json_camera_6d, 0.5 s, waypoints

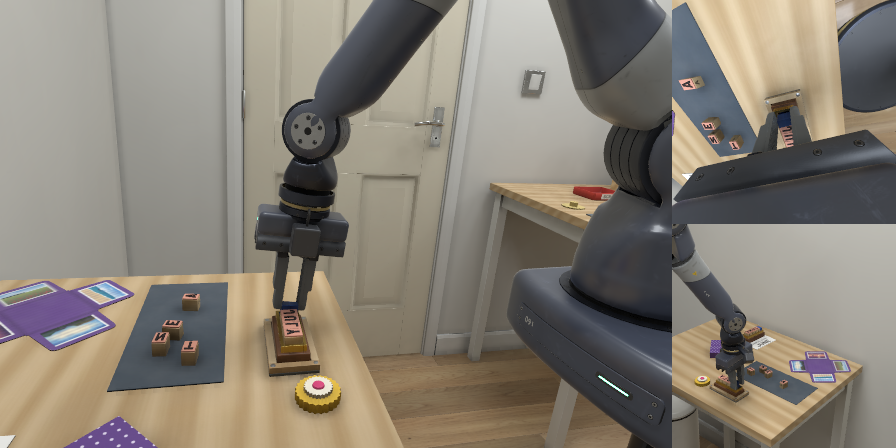R -62 99 581, -18 95 27, 96 11 25, 20. Camera 322, 6 -95 -30
{"arm": {"position": [-0.062, 0.099, 0.581], "rotation": [-0.209, -0.303, 0.930, 0.962, 0.107, 0.251], "gripper": 0.020}}

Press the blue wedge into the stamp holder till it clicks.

{"arm": {"position": [-0.066, 0.105, 0.583], "rotation": [-0.209, -0.303, 0.930, 0.976, -0.008, 0.217], "gripper": 0.010}}
